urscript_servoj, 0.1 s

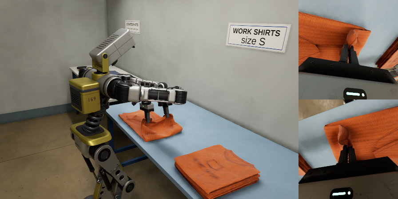R joints 83 37 -99 129 -100 93 -76, 296 -134 93, -3 -17 -98, 19 97 -17, 4. L joints 75 -6 -84 61 85 -73 -123, 456 -158 94, -5 -34 -94, -13 -93 34, 5. Torso joints 415. Base. Camera -575 -1118 724, 63 70 -34, 75 -66 2
servoj([1.4490, 0.6410, -1.7235, 2.2437, -1.7455, 1.6275, -1.3285]) # right
rq_move(245) # right
servoj([1.3144, -0.1109, -1.4603, 1.0639, 1.4749, -1.2713, -2.1545]) # left
rq_move(243) # left
set_torso([0.415])
set_base([0.000, 0.000, 0.0000])

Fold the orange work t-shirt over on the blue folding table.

servoj([1.4469, 0.5882, -1.7136, 2.2130, -1.7351, 1.6344, -1.3070]) # right
rq_move(255) # right
servoj([1.3089, -0.0597, -1.4531, 1.1138, 1.4753, -1.2755, -2.1571]) # left
rq_move(255) # left
set_base([0.000, 0.000, 0.0002])
